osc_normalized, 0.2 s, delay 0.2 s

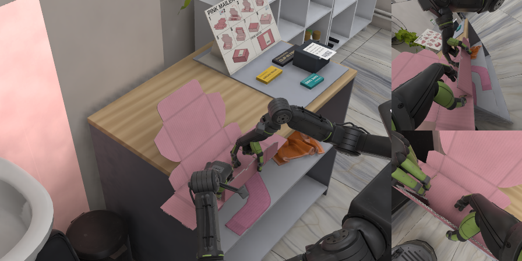R 503 1 27, -29 25 -92, 94 26 -23, 65, tips 15 6 124, 24 87 125, 6 84 124, -10 40 66, -22 39 60. L 485 143 49, 15 -18 -97, -39 89 -23, 52, tips 15 -13 125, 24 -81 125, 7 -80 125, -10 -40 66, -21 -39 60. Base. Camera -188 911 1175, 54 -53 -66, -71 -71 -1

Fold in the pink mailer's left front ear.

[0.000, 0.000, 0.000, 0.000, 0.000, 0.000, -0.61, 0.000, 0.000, 0.000, 0.000, 0.000, 0.000, 0.000, 0.000, 0.000, 0.000, 0.000, 0.000, 0.000, 0.000, 0.000, 0.000, 0.000, 0.000, 0.000, 0.000, 0.000, -0.09, 0.000, 0.000, 0.000, 0.004, 0.004, 0.006, 0.000, 0.000, 0.000, 0.000, 0.000, 0.000, 0.000, 0.000, 0.000, 0.000, 0.000, 0.000]
